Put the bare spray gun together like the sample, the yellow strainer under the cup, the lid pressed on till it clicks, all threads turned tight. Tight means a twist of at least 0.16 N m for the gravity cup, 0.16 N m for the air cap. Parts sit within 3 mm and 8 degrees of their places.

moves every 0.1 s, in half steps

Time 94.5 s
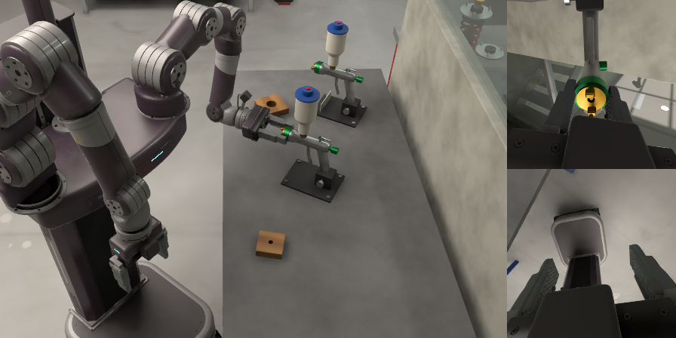C545 R444736411500600500437500422094e418615425 L527756541588499453546479586040e482689581

L498500498500500500500
hold
L498500498506500497500
L498500498540500480500
L498500498574500461500
L498500498591500450500
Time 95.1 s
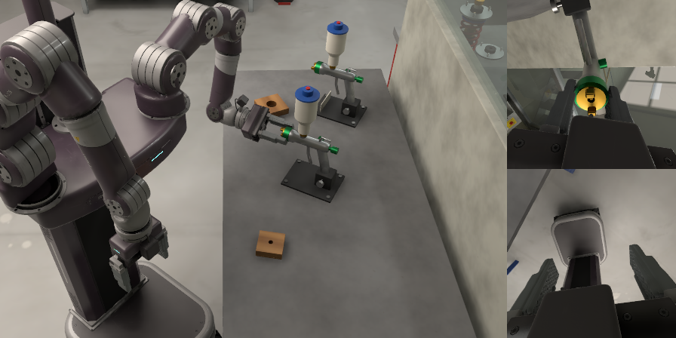C545 R444736411500600500437500422094e418615425 L526756541588499453540450577040e482689581

L498498498595500449500
L498498498595500449500
L498498500593500450500
L498498500593500450500
L498498500595500449500
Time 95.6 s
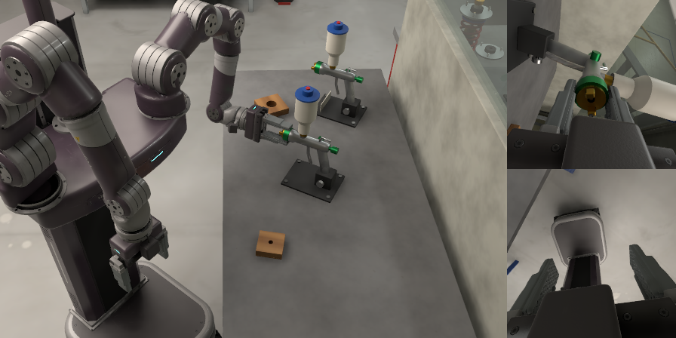C545 R444736410500600500437500422094e418615425 L526757541588500453503400506040e481688579

L498496500595500449500
L498496500593500448500
L498496500593500448500
L498496500595500449500
L498496500595500449500
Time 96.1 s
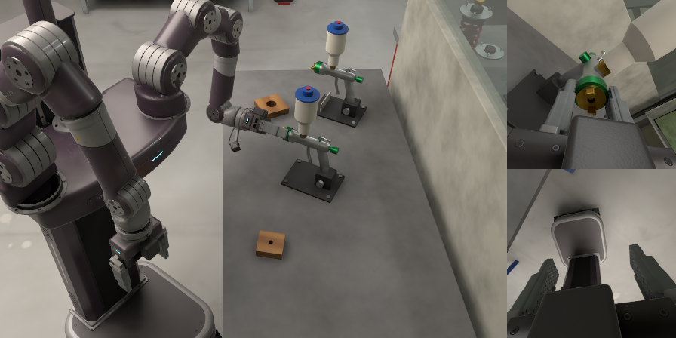C545 R444736411500600500437500422094e418615425 L527757541588500453462440429040e479688577

L498494500593500448500
L498494500593500448500
L496494498593500448500
L496494498593500448500
L496494498593500448500
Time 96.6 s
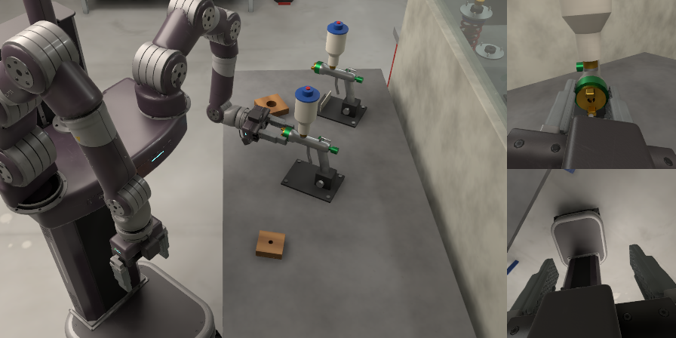C545 R445736411500600500437500422094e418615425 L527757541588500453456534417040e478687574

L496494498593500448500
L496494498593500448500
L496494498593502448500
L496496496593502448500
L494496495593502448500
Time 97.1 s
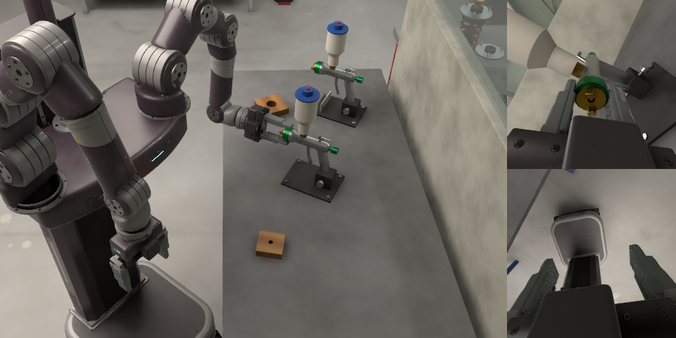C545 R444736411500600500437500422094e418615425 L527757541589500454489597479040e476687571

L494496495589500450500
L494496495568500464500
L494498495542502478500
L494498497519502490500
hold
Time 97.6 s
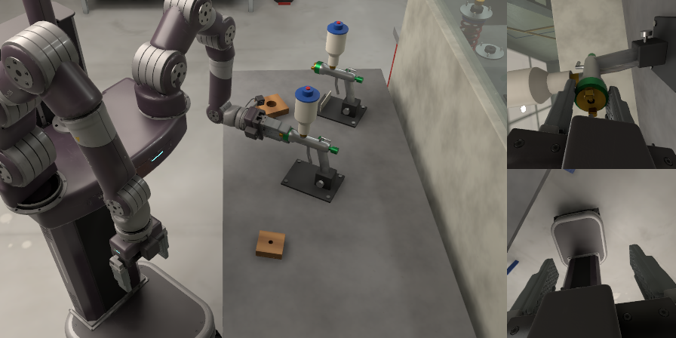C545 R444736410500600500437500422094e418615425 L527757541588500453516594530041e475687568

L496496500504500498500
hold
hold
L496496500502500498529
hold
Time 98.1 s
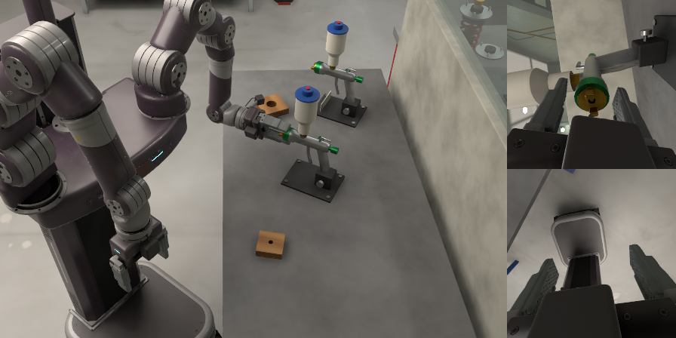C545 R444736410500600500437500422094e418615425 L527757541588500453517594531061e475687568

hold
hold
hold
L492500503
L479498508
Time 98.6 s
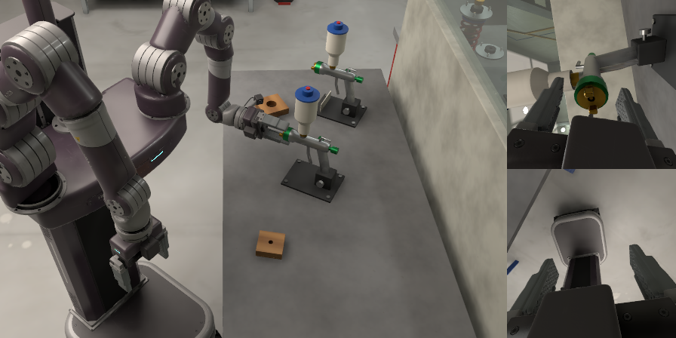C545 R444736411500600500437500422094e418615425 L525757542588500453517593532070e474687569

L460498518
L445498529
L441498531
L445498529
L460498520
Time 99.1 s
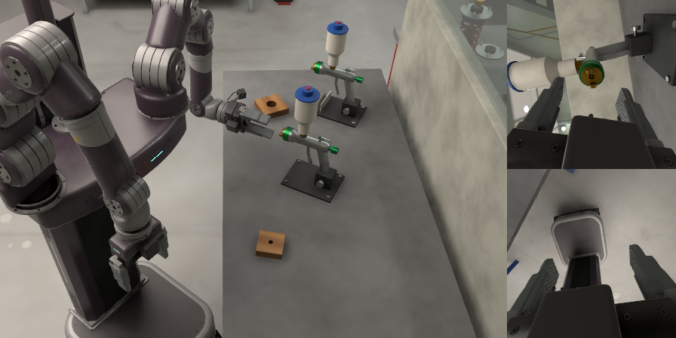C545 R444736411500600500437500422094e418615425 L512757549589500454517593532070e461687574

L475498512
hold
L496500500
hold
hold
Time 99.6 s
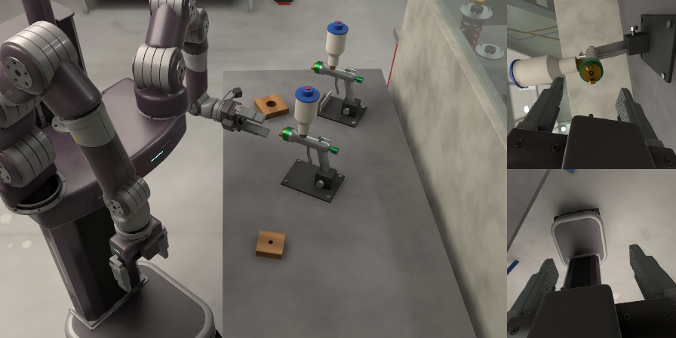C545 R444736411500600500437500422094e418615425 L510757550588500453517593531070e458688575

hold
hold
hold
hold
hold
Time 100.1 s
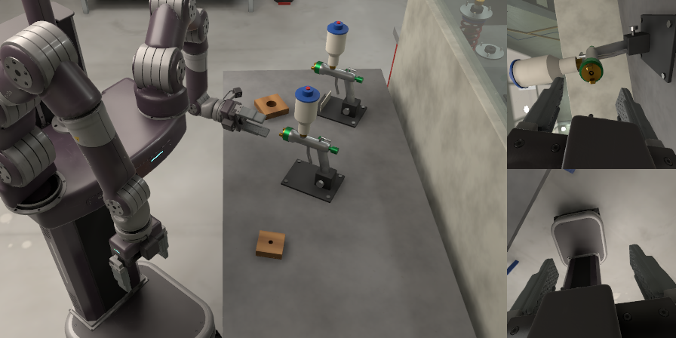C545 R444736411500600500437500422094e418615425 L510757550588500453517593531070e458688575

done
